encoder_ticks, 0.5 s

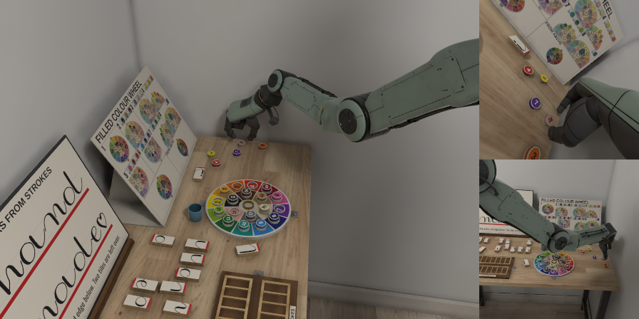R joints 18 39 47 25 -52 -68, 797 -167 41, 16 -24 -96, 83 56 0, 21, tips 20 28 149, 20 84 150, 8 52 89, -13 49 80. Torso joints 712. Base. Camera -24 707 815, 56 -59 -59, -72 -70 2
2257,2487,2577,2335,1456,1274,21,20,28,149,20,84,150,8,52,89,-13,49,80,712,0,0,2048

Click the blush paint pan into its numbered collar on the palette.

2256,2497,2519,2354,1504,1246,21,20,28,148,20,84,150,8,53,89,-13,49,80,712,0,0,2048
